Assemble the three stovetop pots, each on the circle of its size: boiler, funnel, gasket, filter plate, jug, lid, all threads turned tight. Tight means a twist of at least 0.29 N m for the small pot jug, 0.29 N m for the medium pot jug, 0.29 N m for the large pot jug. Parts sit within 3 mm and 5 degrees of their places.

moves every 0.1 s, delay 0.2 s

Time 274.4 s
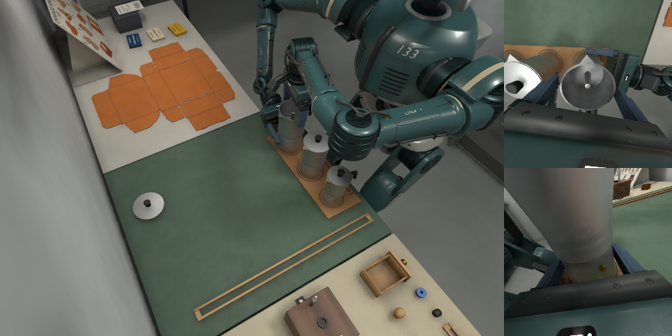C555 R533715426540526412409500458085e517653533 L531685429500600500469500595103e550626356

hold
hold
hold
R499499503 L500496500
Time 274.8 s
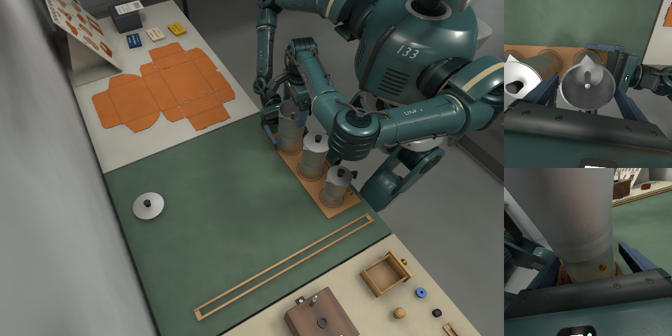C555 R533715426540526412409500458110e517653533 L531685429500600500469500595103e550626356

R492494519 L500479500
R482488536500500501500 L500462500
R472484540502500504500 L500460500
R465483535505500508460 L500468500
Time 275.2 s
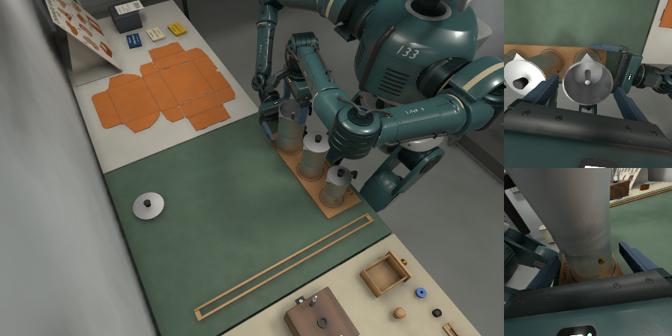C555 R529712434540526412409500459110e520648538 L531676429500600500469499595103e550622355

R454486529509500515460 L499482500
R445492526514499522460
R439496524517498526460 L500500500
R435498524519497527460
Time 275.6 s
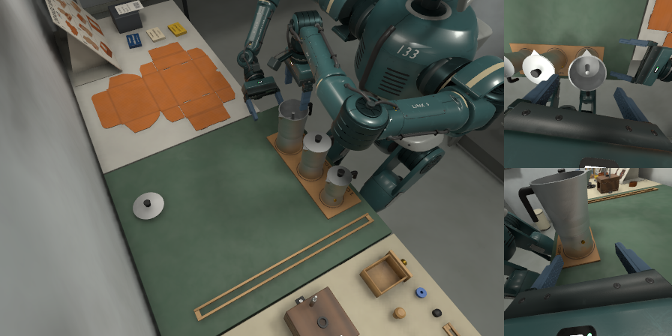C555 R510707448533545417411486457088e526637545 L531668429500600500469499595103e550618356

R435500523520495526460
R433500523521494526465
R432500523521493524500e482498486
R434500523522492523500e478498481
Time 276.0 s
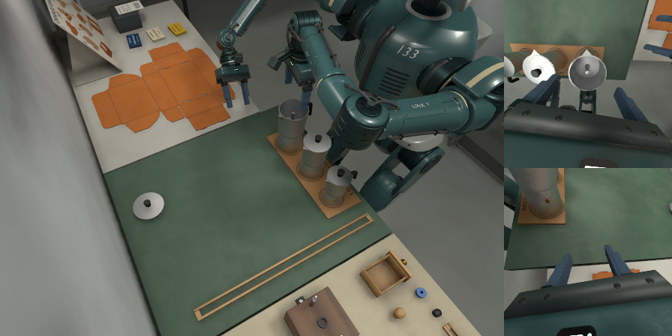C555 R481706459513576437424467444052e523635543 L531668429500600500469500595103e550618356

R433500523524491522500e475496477
R433501524525490520500 Le501497499
R434501524526489518500
R434502524526489517500
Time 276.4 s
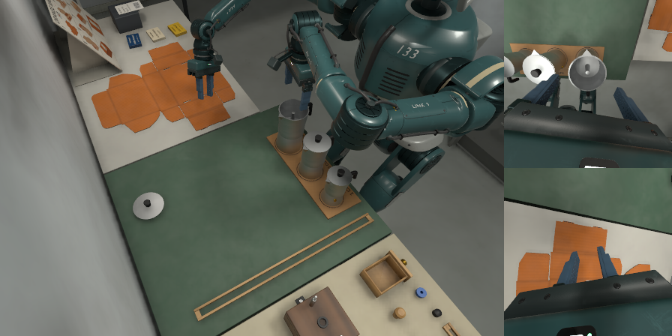C555 R452705469492594467444468424035e513634533 L531668429500600500469500595103e551617356

R435505523527489515500
R439508522526489513500
R454511516520492509500
R470514510513495505500
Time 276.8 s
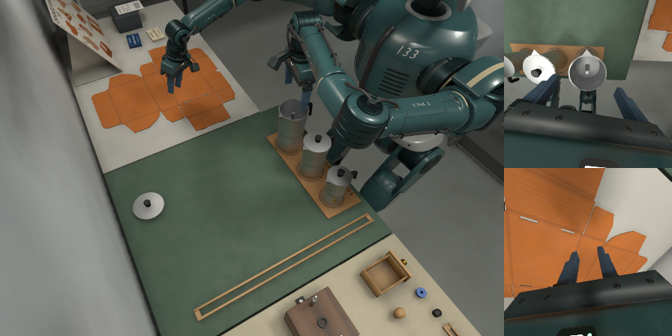C555 R427706478475597498460488409035e504634521 L531668429500600500469500595103e551617356

R486511505506497503500
hold
R500502499
hold
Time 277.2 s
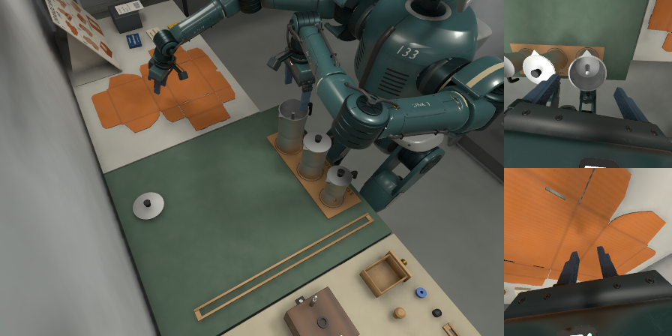C555 R415710483468594511467500406035e498637509 L531668429500600500469500595103e551617356

hold
hold
hold
B500500503
B500500513
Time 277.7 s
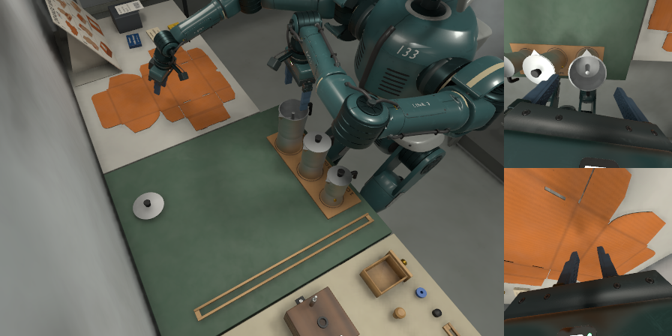C555 R415710482467594511467500406035e498637508 L531668429500600500469500595103e551617356

B500500526
B500500540
B500500552
B500500562
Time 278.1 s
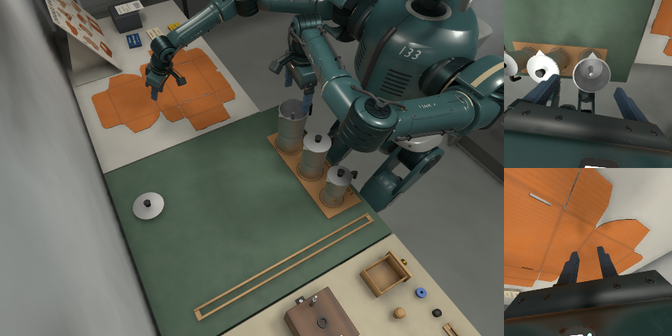C555 R413710468467594509474500404035e493637500 L532668423500600500462500593103e557617352

B500500569
B500500572
B500500574
B500500572
